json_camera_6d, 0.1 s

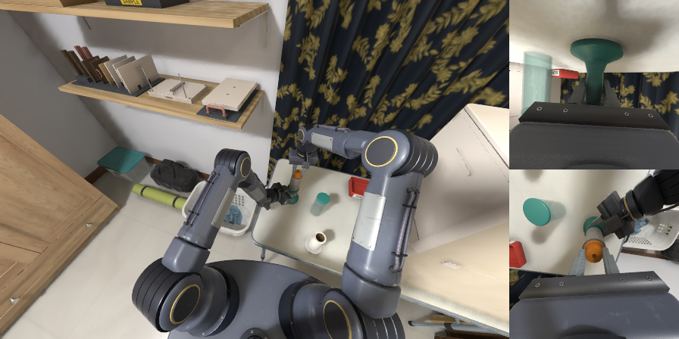R 204 11 791, 0 64 77, -100 -6 5, 31. L 206 117 919, 78 -5 63, -50 -67 55, 31. Base. Camera 842, 0 -64 -77
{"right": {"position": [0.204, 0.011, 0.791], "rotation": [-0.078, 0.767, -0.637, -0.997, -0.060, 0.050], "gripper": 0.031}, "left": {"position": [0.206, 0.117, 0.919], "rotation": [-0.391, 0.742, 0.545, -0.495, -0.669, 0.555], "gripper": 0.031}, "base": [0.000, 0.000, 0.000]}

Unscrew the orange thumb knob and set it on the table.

{"right": {"position": [0.203, 0.012, 0.791], "rotation": [0.391, 0.707, -0.589, -0.920, 0.299, -0.252], "gripper": 0.000}, "left": {"position": [0.205, 0.119, 0.921], "rotation": [-0.393, 0.743, 0.542, -0.496, -0.668, 0.555], "gripper": 0.000}, "base": [0.000, 0.000, 0.000]}
